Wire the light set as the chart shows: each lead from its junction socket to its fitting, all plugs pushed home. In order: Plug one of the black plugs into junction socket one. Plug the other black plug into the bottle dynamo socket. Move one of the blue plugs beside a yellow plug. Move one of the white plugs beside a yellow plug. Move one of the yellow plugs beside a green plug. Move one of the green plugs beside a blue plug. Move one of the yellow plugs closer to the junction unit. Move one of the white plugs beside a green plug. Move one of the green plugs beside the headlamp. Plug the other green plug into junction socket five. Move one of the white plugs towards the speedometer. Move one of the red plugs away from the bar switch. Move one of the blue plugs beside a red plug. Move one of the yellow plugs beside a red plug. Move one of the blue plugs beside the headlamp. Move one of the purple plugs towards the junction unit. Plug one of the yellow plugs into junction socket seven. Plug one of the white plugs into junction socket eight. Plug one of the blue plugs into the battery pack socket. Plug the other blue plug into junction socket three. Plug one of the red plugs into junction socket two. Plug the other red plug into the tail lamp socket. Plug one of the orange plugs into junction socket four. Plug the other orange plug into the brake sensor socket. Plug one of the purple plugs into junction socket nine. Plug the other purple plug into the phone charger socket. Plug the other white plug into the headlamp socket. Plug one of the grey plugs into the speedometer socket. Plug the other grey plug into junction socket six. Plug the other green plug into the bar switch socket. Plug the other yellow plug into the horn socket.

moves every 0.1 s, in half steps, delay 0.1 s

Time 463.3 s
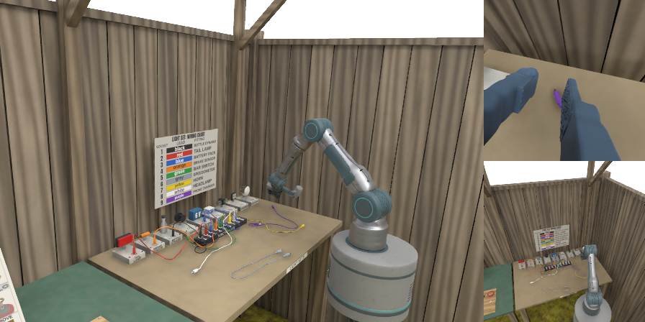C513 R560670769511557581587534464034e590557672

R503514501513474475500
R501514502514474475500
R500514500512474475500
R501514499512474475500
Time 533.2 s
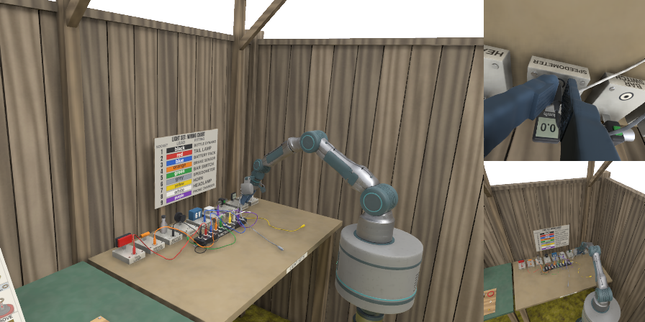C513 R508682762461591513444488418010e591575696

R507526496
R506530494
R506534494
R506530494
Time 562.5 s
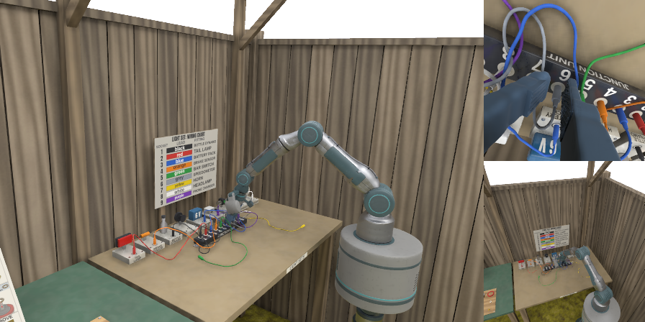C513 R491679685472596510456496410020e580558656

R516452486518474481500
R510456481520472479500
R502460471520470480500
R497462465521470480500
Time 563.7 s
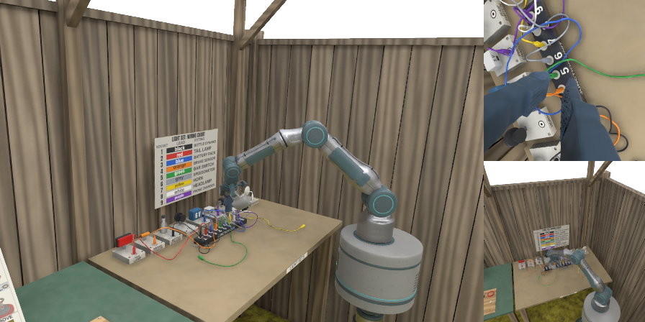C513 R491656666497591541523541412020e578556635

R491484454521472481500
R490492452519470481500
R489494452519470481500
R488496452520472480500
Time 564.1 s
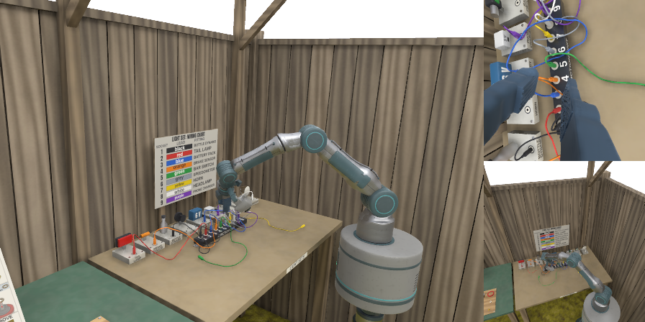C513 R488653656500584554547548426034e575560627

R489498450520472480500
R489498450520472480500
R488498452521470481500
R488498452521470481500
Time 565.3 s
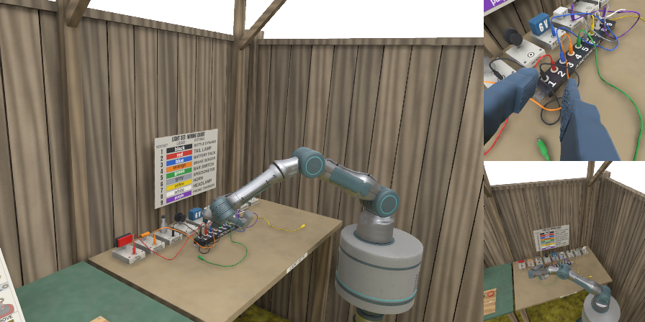C513 R479658626485555582594533494034e568580601

R489532464519470482500
R489532464520472482500
R491532463520472481500
R489532462521470481500
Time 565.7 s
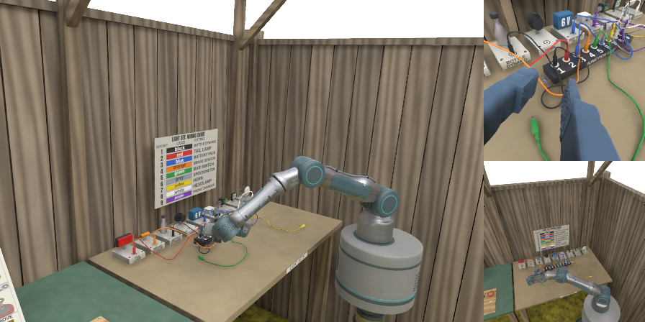C513 R476666618475546585597518519034e567587595

R490534464520470480500
R492536469518470481500
R493536477517472482500
R497534486515476485500
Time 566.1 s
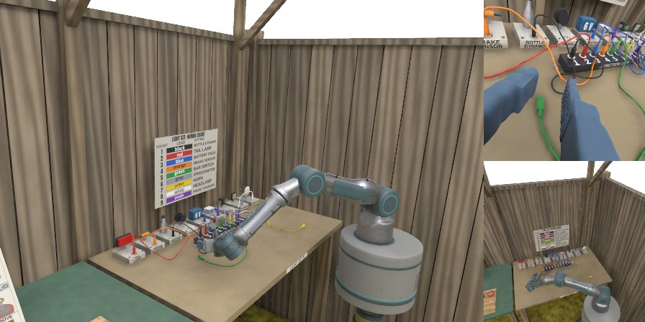C513 R473674610463538585592500540034e567594589

R500526492512482489500
R502514499508488494500
R502504500
hold
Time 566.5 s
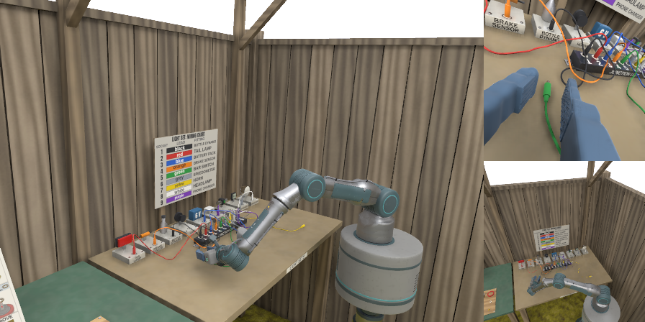C513 R472680608454534582585488552034e567597588

hold
R490504510498496500482
R479512519498490498500
R475518526498486498500
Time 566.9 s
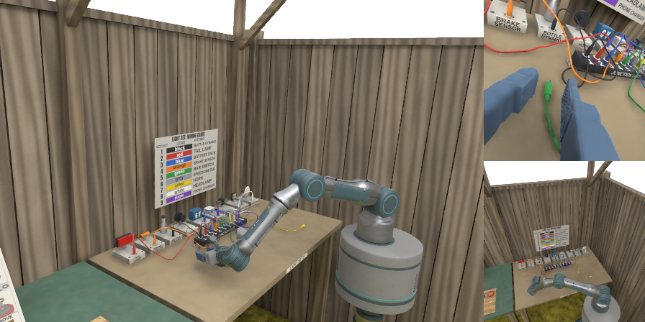C513 R471681608453534581584488553034e567597588

R478520522498486498500
R487520516498492500500
R496520509
R502516502
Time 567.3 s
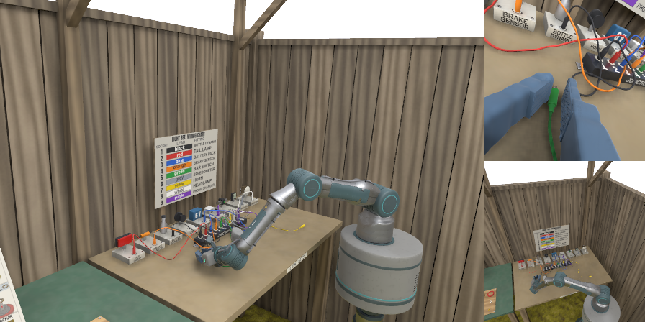C513 R466685613447536577579487560016e565598592

R502510500
hold
hold
R504504501500498498494
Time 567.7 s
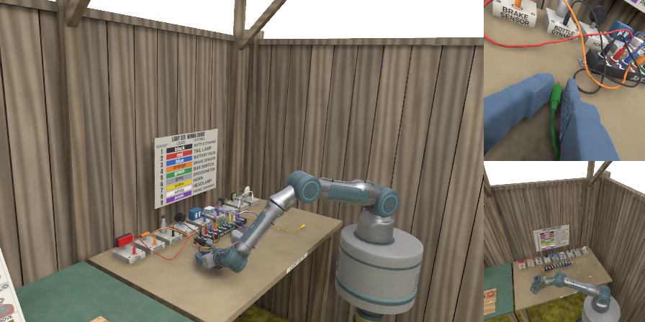C513 R466687614447536577579488560015e564600592

hold
hold
hold
hold
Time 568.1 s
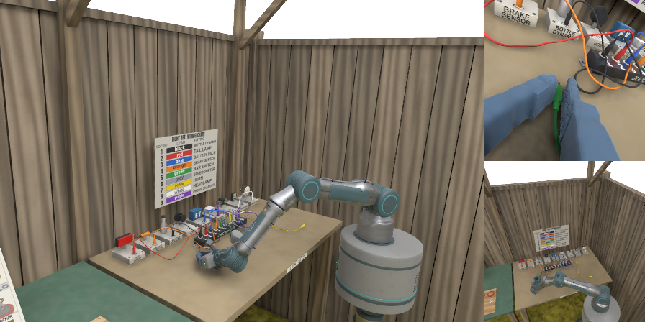C513 R466688613446535577578487561011e564600592

hold
R504492501
R504482501498502500500
R504466499498504501500
R505452495495506503495
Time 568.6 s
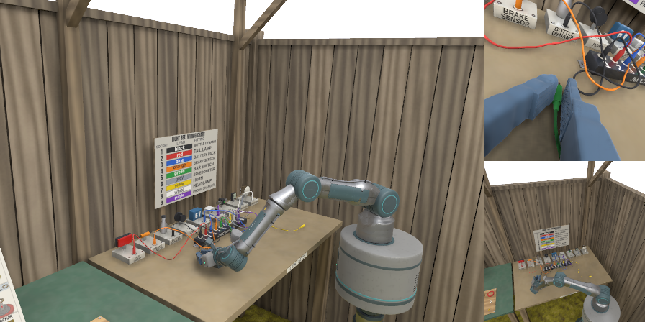C513 R466686613447536577579487560011e565599592

R512434495492510508495
R521420497486518513495
R537412503482524517500
R549410508481528520500
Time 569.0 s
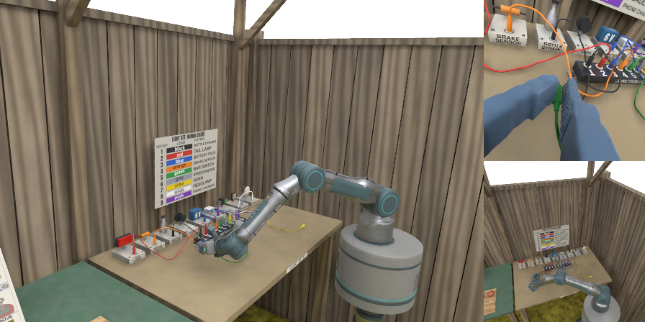C513 R468672612452538579585498553010e567590592

R559414514479530520500
R564418517479532519500
R572428521478532521500
R580442520477532521500
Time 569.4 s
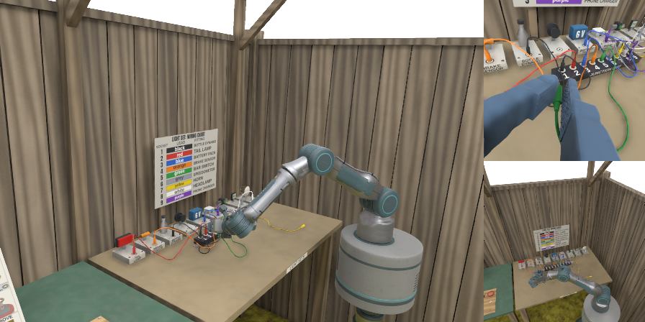C513 R481655615462544581593518533010e575573595

R591462522478532520500
R597478523478532520500
R599500524479532519500
R596516523479532520500
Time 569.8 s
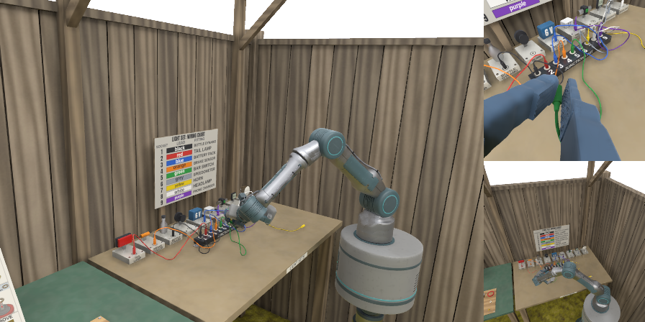C513 R499649619472552581593536509010e584558599

R588538520478530519500
R584554521478530520500
R575558527477532519500
R564548538477530519500
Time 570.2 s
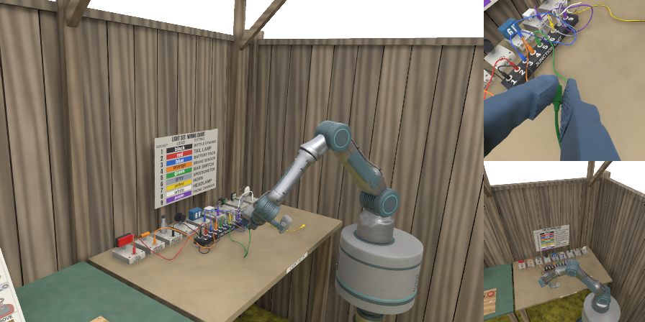C513 R517658624481561577585549483010e590551602

R549530559477530519500
R535512577477530520500
R524498590477530520500
R520490596477530520500
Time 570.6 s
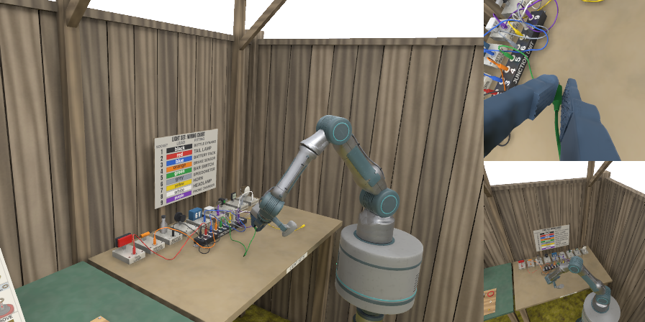C513 R526664637487571570571556457010e592547610

R518486599479530521500
R517486599479528521500
R514486599479528519500
R513486598479530519500
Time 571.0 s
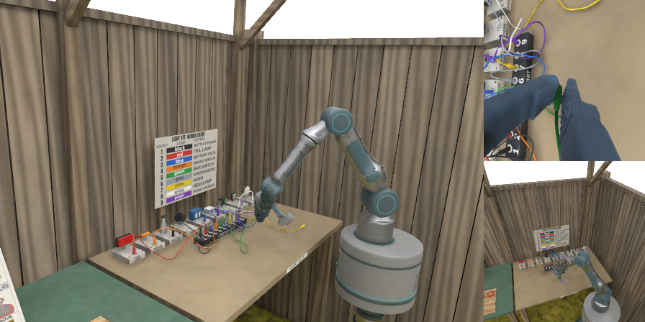C513 R529662658490580560550556434010e597540624

R511486598480530522500
R509486598478528522500
R498486596479528521500
R483488593479530521500
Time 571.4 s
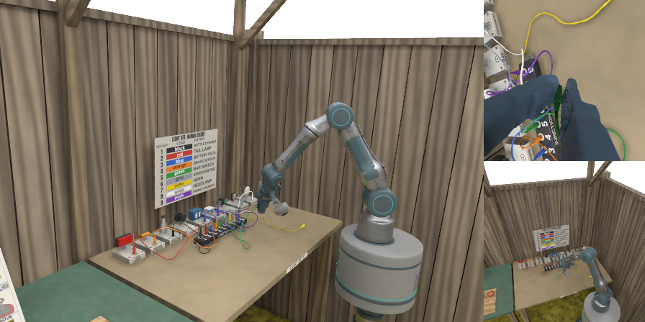C513 R530659679489587548526549417010e603536637

R469492591480530520500
R462492591480530520500
R456490589481530521500
R453490590482528522500
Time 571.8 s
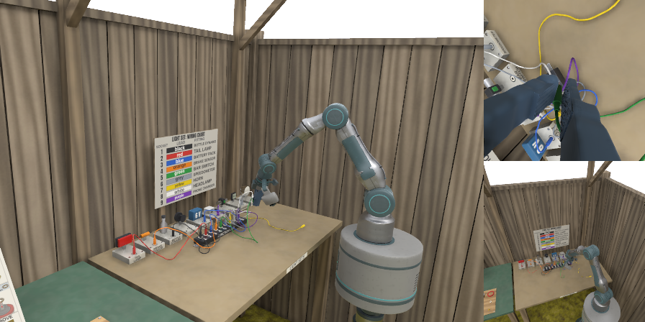C513 R523658698486592537500537407010e602537649

R452492588480528523500
R452492590479530524500
R454492588479530522500
R454494584482528521500
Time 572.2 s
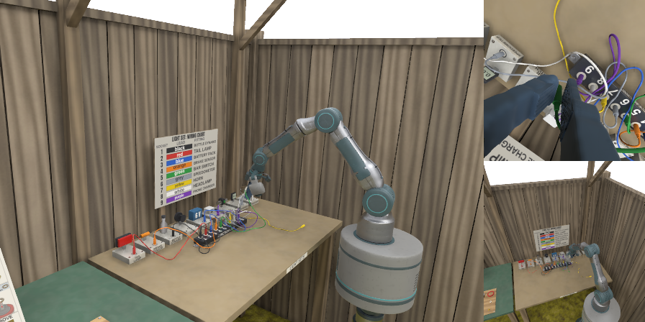C513 R513657717478594526475520405010e598543661

R455502574482526520500
R458510562484524519500
R461522546486522517500
R465530533487520515500
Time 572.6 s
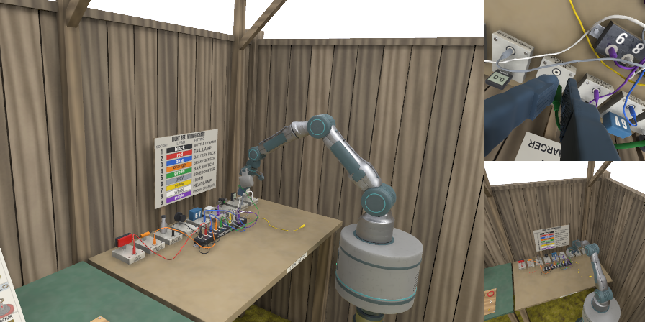C513 R503658732469593519455503411010e594552672

R467536524489516513500
R471536518491514512500
R479528512492512509500
R485516507494508506500
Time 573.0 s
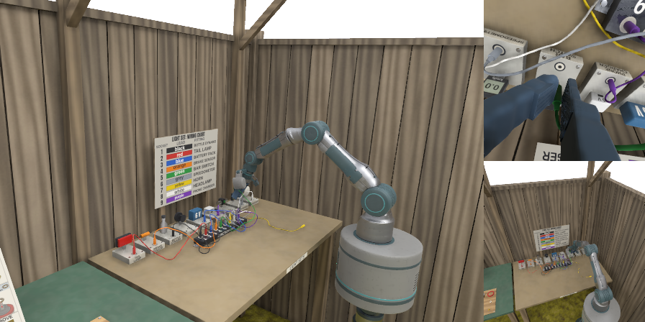C513 R496666738463592514445491417010e589561679

R495504503
R500500500
R502498499501500502500
hold
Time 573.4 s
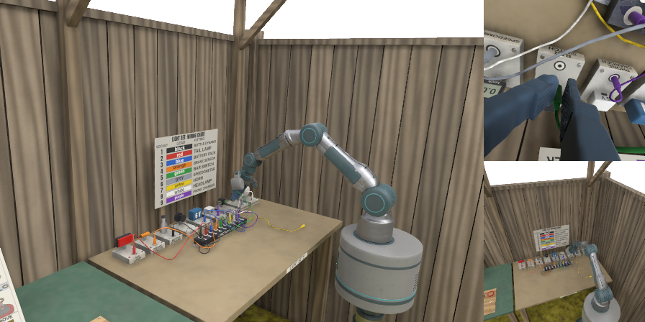C513 R495668739462592514444489418010e588563681

hold
R502496496
hold
hold
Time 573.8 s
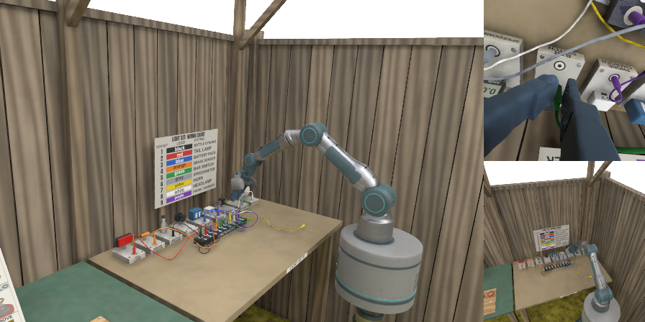C513 R495668738462591514444489418010e588563680

hold
hold
hold
hold
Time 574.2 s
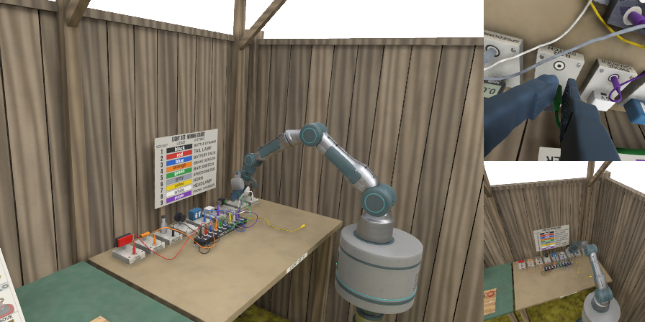C513 R495668738462591514444489418010e588563680

hold
hold
hold
hold
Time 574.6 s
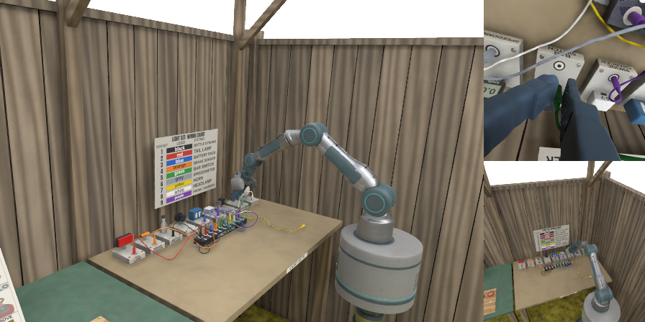C513 R495668738462591514444489418010e588563680

hold
hold
hold
hold
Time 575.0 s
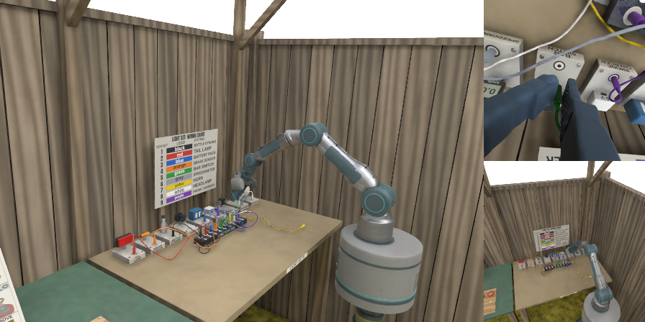C513 R495668738462591514444489418010e588563680

hold
hold
hold
hold
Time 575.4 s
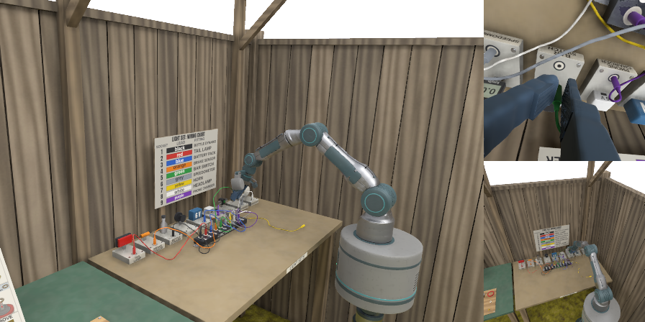C513 R495668738462591514444489418010e588563680

hold
hold
hold
R497510502
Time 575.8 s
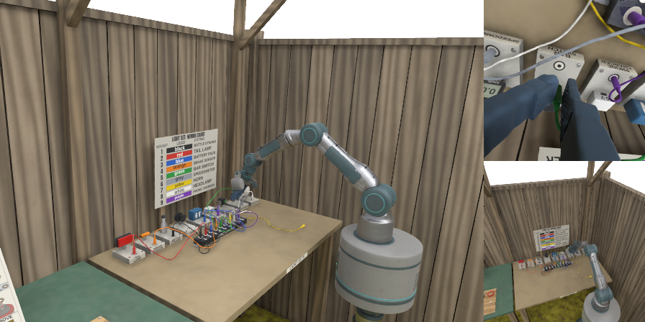C513 R495668738462591514444489418010e588563680

R491522504499500503500
R491532504498500504500
R494532502
R497526502
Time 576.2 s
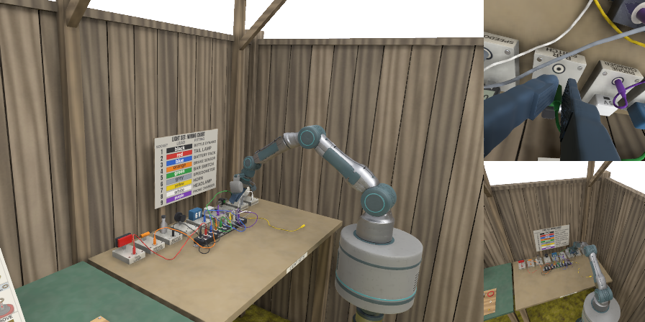C513 R493674739461591513444487418010e586566682

R500516500
R502506499
hold
hold
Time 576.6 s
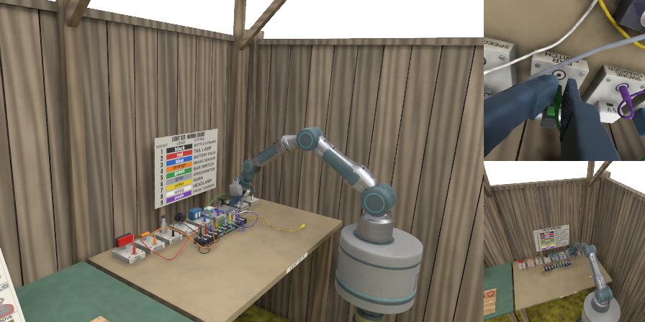C513 R492677739460591513444487418010e585569683

hold
hold
R501496497
hold
hold
R501498497
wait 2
R502500499
R502506499
R500510500
R499510498
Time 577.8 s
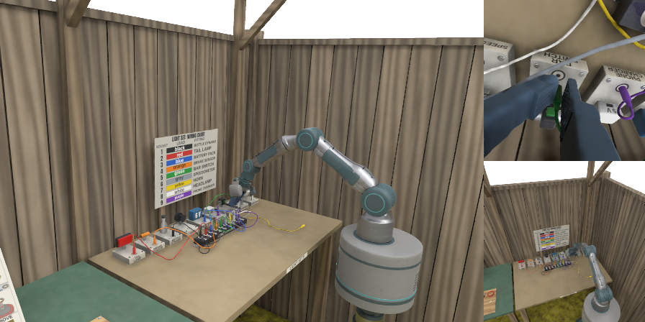C513 R492678739460591513444487418010e584569683

R499508498
R501508497
R502508499
R503510498
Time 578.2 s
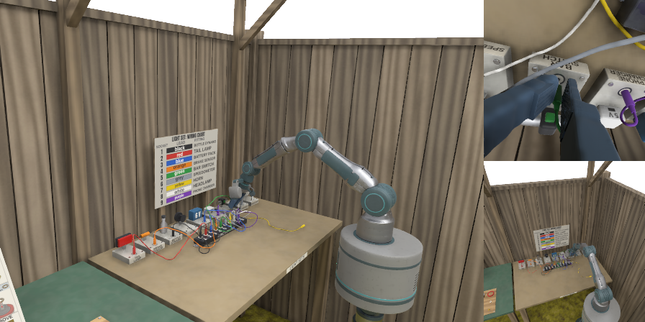C513 R492680739460591513444487418010e583571684

R503508498499500498500
R503514498
R503514498498500497500
R505516497498500497500
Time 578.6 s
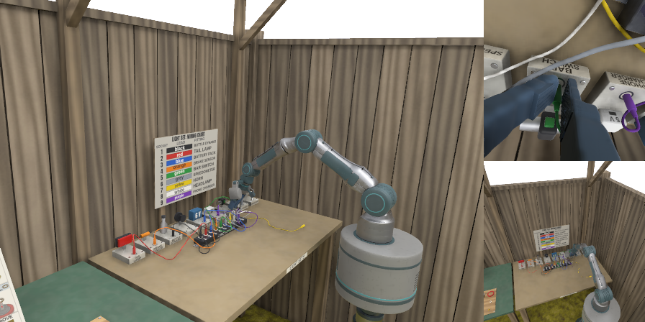C513 R492682739461591513444487418010e583572684

R505520497495500496500
R505522497
R507522496
R507526496
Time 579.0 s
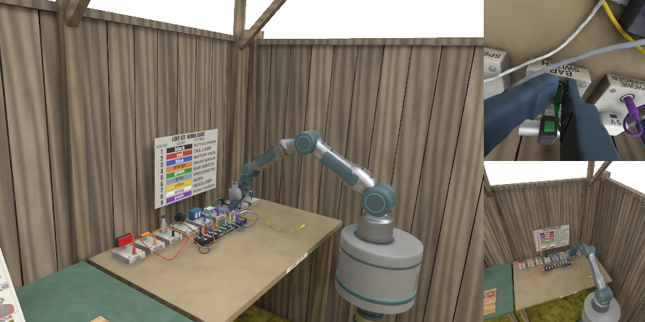C513 R492683739461591511444486418010e582574685

R507532496498500497500
R507536496
R507540496
R508546495
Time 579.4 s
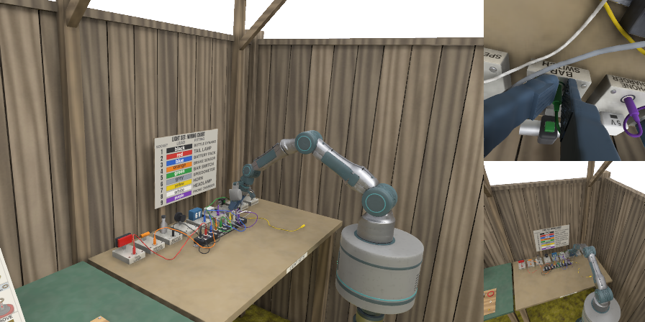C513 R492683739460591513444487418010e582574685

R500500500500500500500
hold
hold
R502500499
